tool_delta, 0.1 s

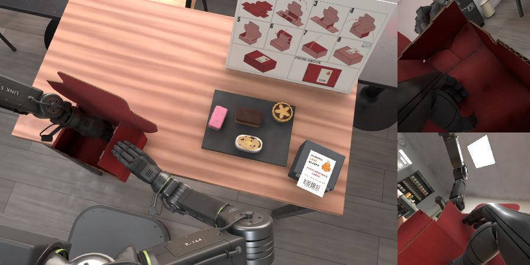R -219 927 213, -66 50 57, -43 -86 26, 77, tips 13 -5 104, 17 80 106, 3 87 105, -10 87 103, -24 84 88. L -321 998 295, 0 100 0, -97 0 24, 33, tips 13 -18 103, 18 -64 105, 3 -63 104, -10 -66 102, -23 -68 92. Base. Camera 1812, -1 95 30, 100 1 0

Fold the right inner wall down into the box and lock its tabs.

R500496510516498495480t500508501i500492499m500488500r500489500l501493503 L501503510499500500506t500505501i500500500m500498501r500500500l500500500 B500500500
